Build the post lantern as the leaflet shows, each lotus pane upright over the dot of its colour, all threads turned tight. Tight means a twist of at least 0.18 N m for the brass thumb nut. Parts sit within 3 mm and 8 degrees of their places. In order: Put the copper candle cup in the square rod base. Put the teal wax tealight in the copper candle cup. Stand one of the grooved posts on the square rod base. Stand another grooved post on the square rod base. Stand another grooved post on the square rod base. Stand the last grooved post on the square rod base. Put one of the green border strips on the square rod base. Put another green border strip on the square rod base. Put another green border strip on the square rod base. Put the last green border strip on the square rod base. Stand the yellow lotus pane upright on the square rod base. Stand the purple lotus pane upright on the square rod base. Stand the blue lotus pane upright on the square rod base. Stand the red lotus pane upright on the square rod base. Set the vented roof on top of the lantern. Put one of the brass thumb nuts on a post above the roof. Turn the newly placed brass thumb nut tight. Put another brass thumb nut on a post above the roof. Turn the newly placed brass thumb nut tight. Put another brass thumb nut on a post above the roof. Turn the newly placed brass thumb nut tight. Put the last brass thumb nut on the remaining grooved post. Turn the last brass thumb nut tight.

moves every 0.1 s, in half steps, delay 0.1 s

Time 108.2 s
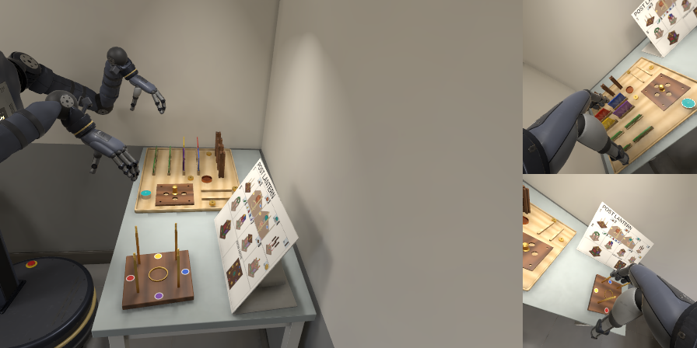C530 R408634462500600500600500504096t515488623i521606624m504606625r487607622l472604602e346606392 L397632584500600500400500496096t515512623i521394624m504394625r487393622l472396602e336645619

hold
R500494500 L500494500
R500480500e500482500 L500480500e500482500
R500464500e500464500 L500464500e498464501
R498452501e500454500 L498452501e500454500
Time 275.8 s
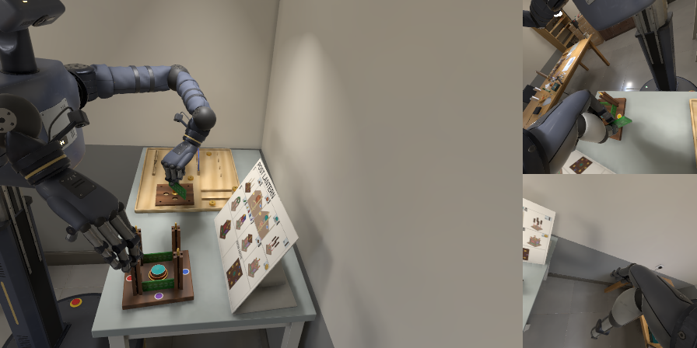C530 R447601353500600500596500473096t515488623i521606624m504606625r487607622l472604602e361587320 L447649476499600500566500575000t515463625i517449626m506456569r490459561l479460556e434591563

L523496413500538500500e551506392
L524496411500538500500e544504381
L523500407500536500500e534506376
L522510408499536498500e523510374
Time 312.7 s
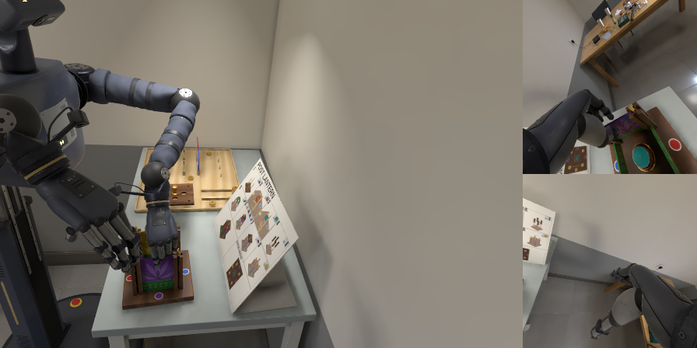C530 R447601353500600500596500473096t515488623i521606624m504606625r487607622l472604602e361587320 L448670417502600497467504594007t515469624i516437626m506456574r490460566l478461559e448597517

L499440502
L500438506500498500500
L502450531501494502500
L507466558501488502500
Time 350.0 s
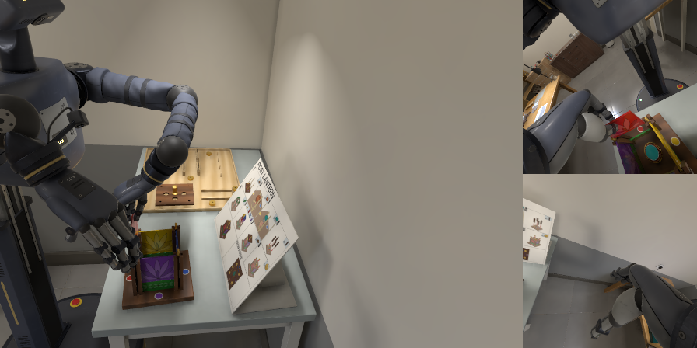C530 R447601353500600500596500473096t515488623i521606624m504606625r487607622l472604602e361587320 L431645427500600500596500527000t516461625i517446626m507456568r490458561l479460555e448591507

L501502504494496502500
L500504506490492503500
L500504506489490505500
L500504506491492504500
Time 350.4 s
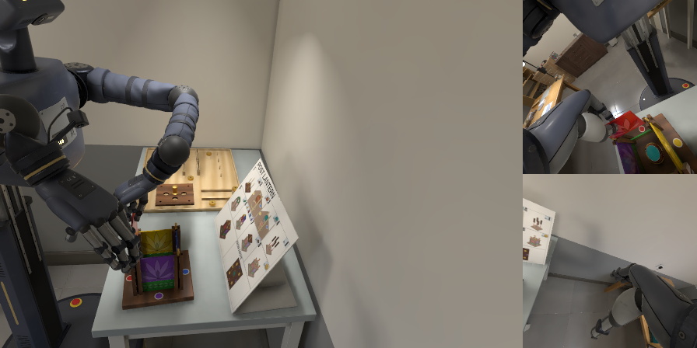C530 R447601353500600500596500473096t515488623i521606624m504606625r487607622l472604602e361587320 L432646427499600495595502530000t516461625i517446626m507456568r490458561l479460555e448593510

hold
L500500500
hold
hold
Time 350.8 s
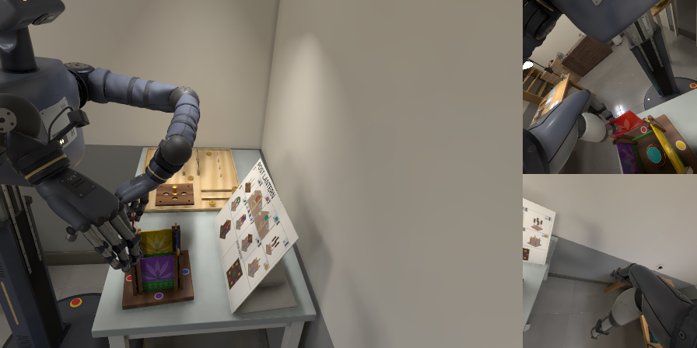C530 R447601353500600500596500473096t515488623i521606624m504606625r487607622l472604602e361587320 L432646428498600492594505533000t516461625i517446626m507456568r490458561l479460555e448595513

hold
hold
L499500502498502499500
L499502502495502497500
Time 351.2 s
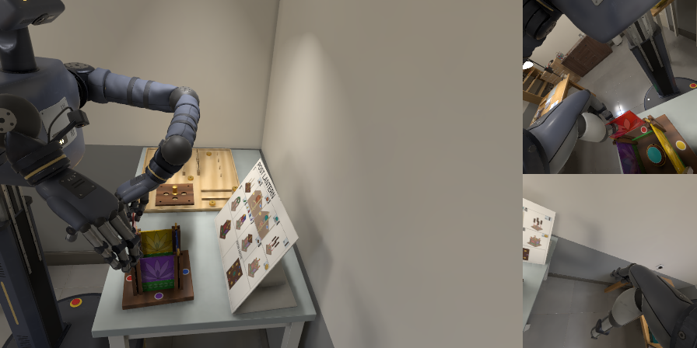C530 R447601353500600500596500473096t515488623i521606624m504606625r487607622l472604602e361587320 L432646428498600492594505532000t516461625i517446626m507456568r490458561l479460555e448595513

L499506502495500497500
L499508504498500499500
L500506506
L498504507
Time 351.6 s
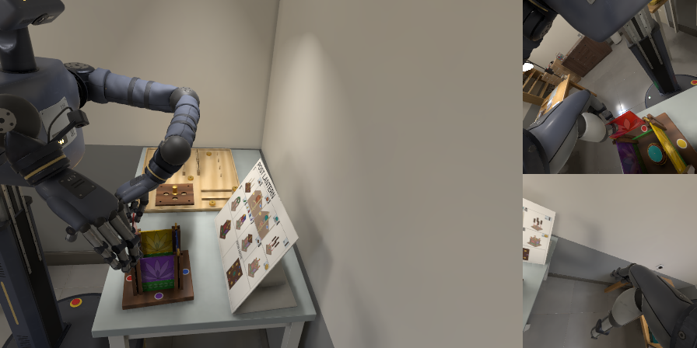C530 R447601353500600500596500473096t515488623i521606624m504606625r487607622l472604602e361587320 L431647428499599490595504532000t516461625i517446626m507456568r490458561l479460555e448596515

L498504501504500501500
L499506496507500502500
L500508494507500502500
L502508493507500502500
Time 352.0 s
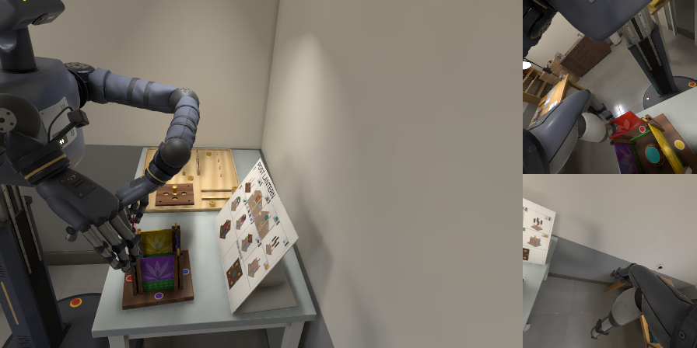C530 R447601353500600500596500473096t515488623i521606624m504606625r487607622l472604602e361587320 L431648428499600492595504532000t516461625i517446626m507456568r490458561l479460555e448596514

L502508493506500500500
L500508494504500501500
L501506498
hold
